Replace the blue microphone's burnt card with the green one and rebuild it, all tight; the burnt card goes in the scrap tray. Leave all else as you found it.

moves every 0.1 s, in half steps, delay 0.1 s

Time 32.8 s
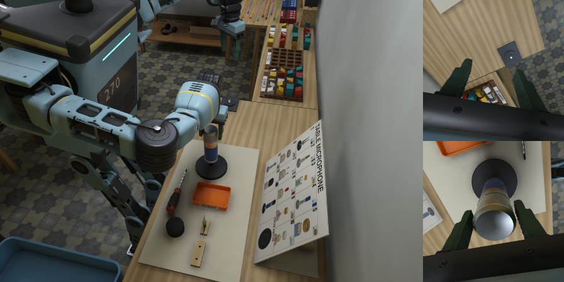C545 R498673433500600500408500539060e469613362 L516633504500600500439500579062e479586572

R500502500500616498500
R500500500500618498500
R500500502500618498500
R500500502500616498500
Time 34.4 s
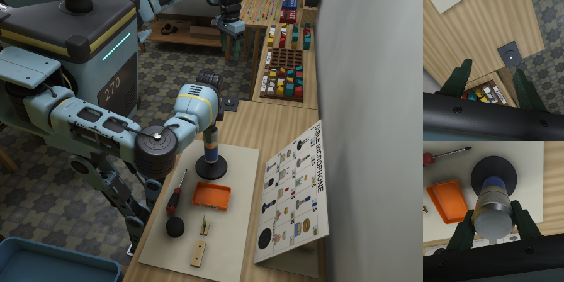C545 R498673434500600501500499600052e468617362 L516633504500600500439500579062e479586572

R498500498498382502500
R500500496498382502500
R500500496498382502500
R500500496498382502500
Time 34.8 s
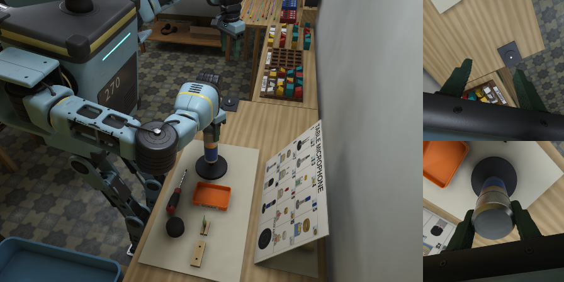C545 R498673434500600501422500563052e469614362 L516633504500600500439500579062e479586572

R500500496498380502500
R500500496500382502500
R500500496500382502500
R500500496500382502500
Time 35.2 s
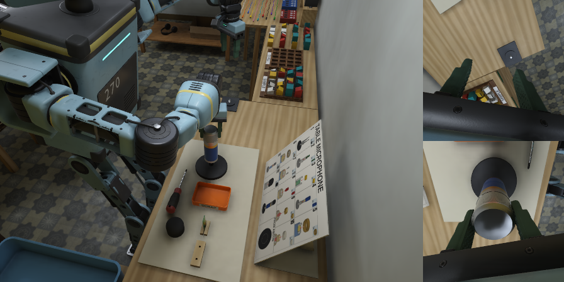C545 R498673434500600501401501490052e469612362 L516633504500600500439500579062e479586572

R500500496498382502500
R502500496498382502500
R502500496498382502500
R502498496498382502500
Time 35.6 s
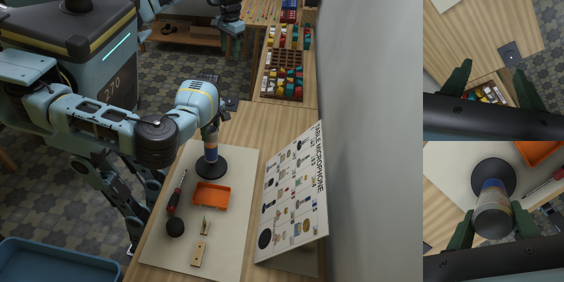C545 R497673434501600501455501411052e470609362 L516633504500600500439500579062e479586572

R502498496498382504500
R502498496498382502500
R502500496498382502500
R502500496498382500500
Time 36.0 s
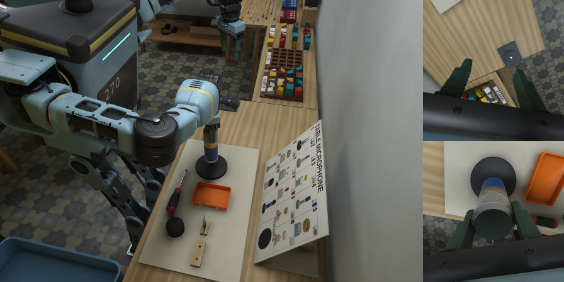C545 R497673434500600501542501409052e470608362 L516633504500600500439500579062e479586572

R502500496498390500510
R502500496498432500508
R502498500498476500500
hold
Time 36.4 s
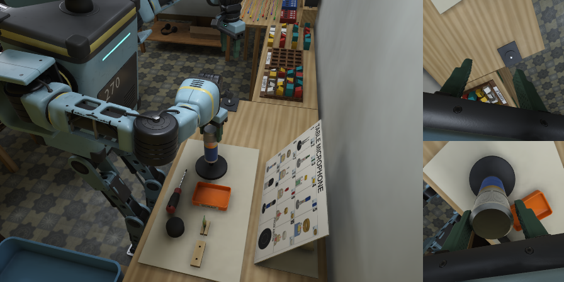C545 R498673433500600501582500442062e470607362 L516633504500600500439500579062e479586572

hold
R500500500500500500500
hold
hold
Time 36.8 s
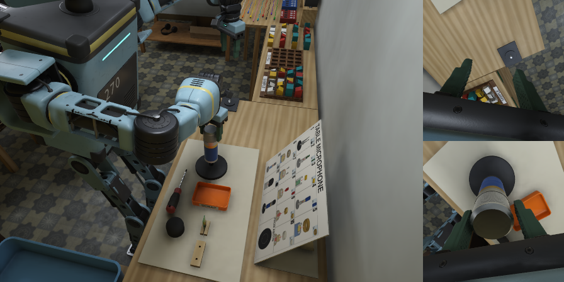C545 R498673433500600500582500443060e470606363 L516633504500600500439500579062e479586572

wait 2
R500500500500550500500
R500500500500600498500
R500502500500616498500
R500500500500616498500
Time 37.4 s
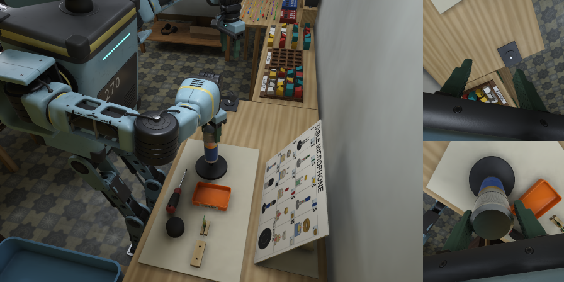C545 R498673434500600500556500417060e470607363 L516633504500600500439500579062e479586572

R500500500500616498500e500502498
R500500500500616498500
R500500500500618498500
R500500500502618498500
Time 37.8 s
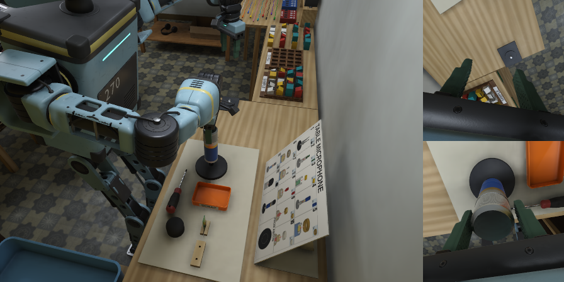C545 R498673433500600500460500408060e470609363 L516633504500600500439500579062e479586572

R498500500502618498500
R500500500500616500500
R500500500500616500500
R500500500500618498500
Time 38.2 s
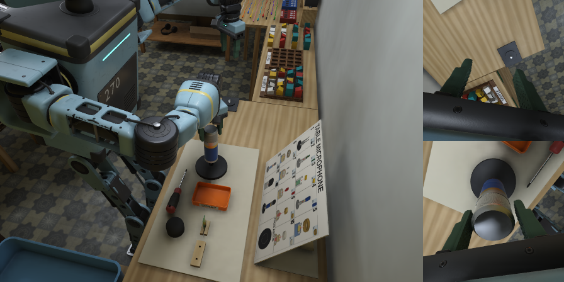C545 R498673433500600500407500463060e470611362 L516633504500600500439500579062e479586572

R500500500500618498500e498506500
R500500500500616498500
R500500500500616498500
R500502500500616498500
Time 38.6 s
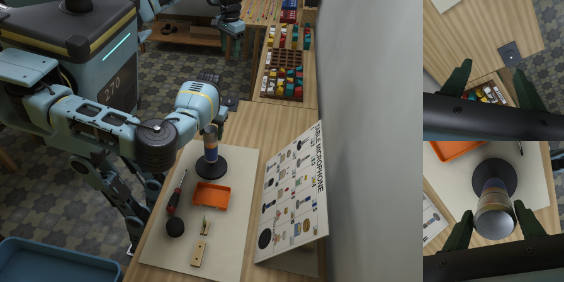C545 R498673433500600500419500558060e469614362 L516633504500600500439500579062e479586572

R500500500500616498500
R498500500500616500500
R500500502500618500500
R500502500500618498500
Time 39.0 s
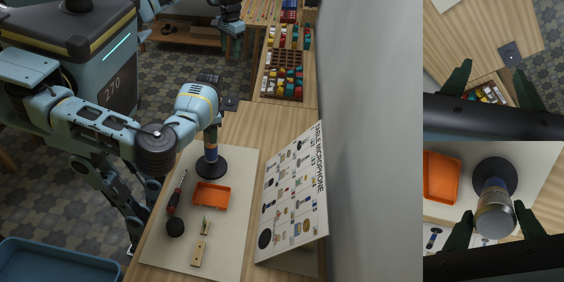C545 R498673433500600501483499599060e468617362 L516633504500600500439500579062e479586572

R500500500500616498500e498508502
R500500500500608500494
R500500500500568500500
R498502500498524500494
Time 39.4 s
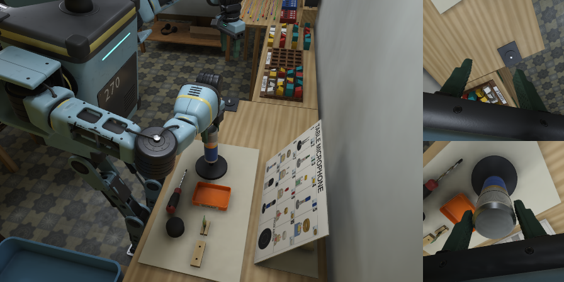C545 R498673433500600501564499577056e468619362 L516633504500600500439500579062e479586572

R500500500
R498500500500498500494
hold
R498500500500492500500
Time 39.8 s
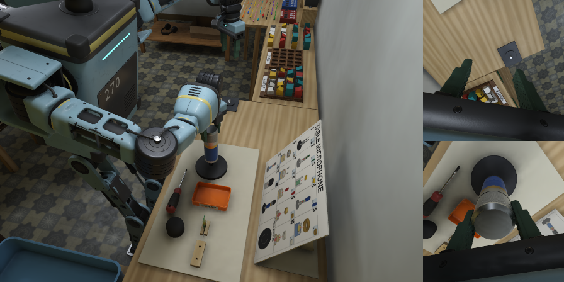C545 R498673434500600500572500569052e468620363 L516633504500600500439500579062e479586572

R500500500500450502500
R500500498500406502500
R498500498500386502500
R498500498500384502500
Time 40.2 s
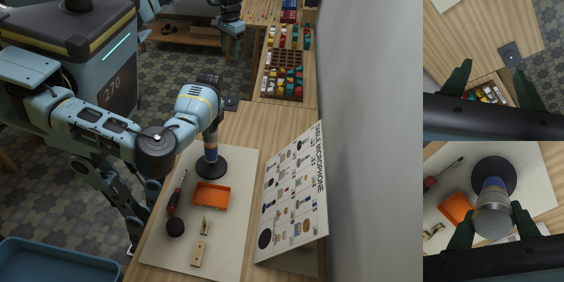C545 R498673434500600501542499591052e468618362 L516633504500600500439500579062e479586572

R498500498500382502500
R498500498498382502500
R500500498498382502500
R500500496498382502500
